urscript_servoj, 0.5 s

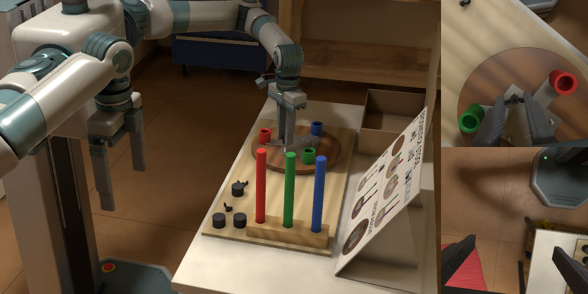R joints 100 81 -67 140 -63 109 -115, 331 -389 330, 0 0 -100, 2 100 0, 128. L joints 74 56 -84 117 79 -87 106, 523 299 85, 0 0 -100, -71 70 0, 31. Torso joints 662. Base. Camera 776 -1236 944, -25 83 -50, 96 27 -2
servoj([1.7368, 1.4172, -1.1658, 2.4440, -1.1030, 1.8968, -2.0059]) # right
rq_move(0) # right
servoj([1.2942, 0.9753, -1.4713, 2.0372, 1.3738, -1.5237, 1.8517]) # left
rq_move(194) # left
set_torso([0.662])
set_base([0.000, 0.000, 0.0000])

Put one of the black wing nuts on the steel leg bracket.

servoj([1.3133, 0.9862, -1.4928, 2.0212, 1.3812, -1.5081, 1.8796]) # left
rq_move(254) # left
set_base([0.000, 0.000, -0.0002])
